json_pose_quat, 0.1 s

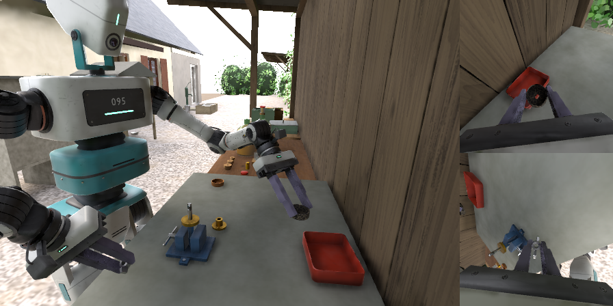R 367 -210 88, 11 63 -77, -61 -57 -56, 22. L 673 124 136, 62 -31 -72, -45 -89 0, 53. Base. Camera 793 -497 473, -46 84 -28, 88 48 0
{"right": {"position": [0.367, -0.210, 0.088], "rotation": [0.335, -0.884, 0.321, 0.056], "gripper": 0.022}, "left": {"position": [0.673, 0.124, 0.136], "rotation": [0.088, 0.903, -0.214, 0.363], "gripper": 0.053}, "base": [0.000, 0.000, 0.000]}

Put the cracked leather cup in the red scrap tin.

{"right": {"rotation": [0.335, -0.884, 0.321, 0.057], "gripper": 0.000}, "left": {"position": [0.703, 0.139, 0.124], "rotation": [0.073, 0.908, -0.183, 0.369], "gripper": 0.049}}
